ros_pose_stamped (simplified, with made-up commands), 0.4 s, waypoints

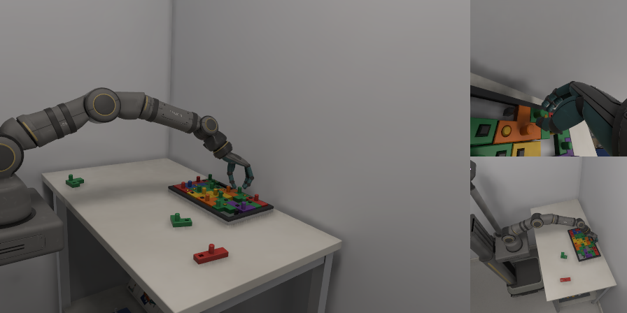R 699 -135 53, 0 -12 -99, 85 -53 7, 19, tips 12 23 104, 20 55 105, 5 55 105. Base. Camera -58 -972 435, 64 73 -25, 76 -64 7
pose: {position: {x: 0.6992, y: -0.1349, z: 0.0525}, orientation: {x: 0.874, y: 0.483, z: -0.029, w: 0.055}}
gripper: {position: 0.0195}
thumb: {thumb_x: 0.0123, thumb_y: 0.0231, thumb_z: 0.1045}
index: {index_x: 0.0198, index_y: 0.0551, index_z: 0.1051}
middle: {middle_x: 0.0055, middle_y: 0.0553, middle_z: 0.1049}
base: {forward: 0.0000, left: 0.0000, turn_left: 0.000}

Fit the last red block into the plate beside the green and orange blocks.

pose: {position: {x: 0.6434, y: -0.1807, z: 0.0835}, orientation: {x: 0.921, y: 0.386, z: -0.026, w: 0.049}}
gripper: {position: 0.0226}
thumb: {thumb_x: 0.0124, thumb_y: 0.0212, thumb_z: 0.1039}
index: {index_x: 0.0198, index_y: 0.0568, index_z: 0.1051}
middle: {middle_x: 0.0055, middle_y: 0.0570, middle_z: 0.1050}
